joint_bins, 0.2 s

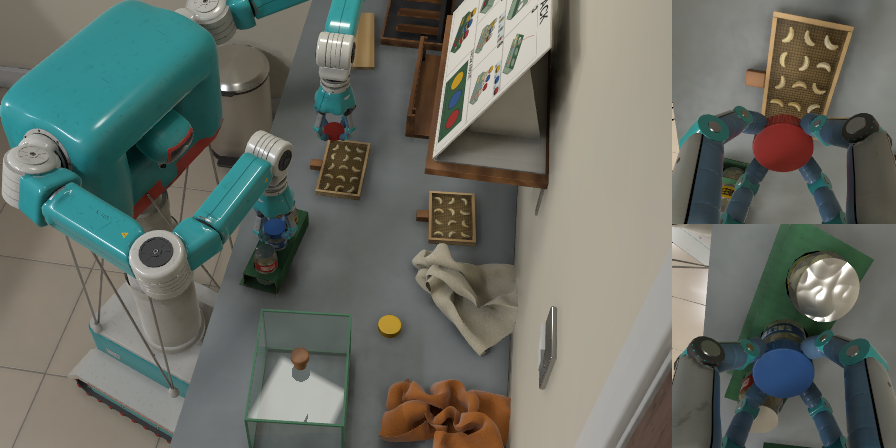R joints 84 26 -64 100 86 -98 97, 394 -17 89, 0 0 -100, 99 -14 0, 38, tips 0 -26 122, 26 0 122, 0 25 122, -26 0 123. L joints 90 73 -73 123 -76 87 145, 378 245 139, -1 0 -100, 25 97 -1, 39, tips 0 26 123, 27 0 123, 0 -26 123, -25 0 123. Torso joints 404. Base. Camera 1062 -912 1419, -33 56 -76, 86 51 0

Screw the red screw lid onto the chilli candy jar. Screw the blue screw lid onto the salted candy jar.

127 128 129 129 127 128 205 47 128 128 128 128 128 128 128 128 128 128 128 127 128 128 128 128 128 128 128 48 128 128 128 128 128 128 128 128 128 128 128 128 128 128 128 128
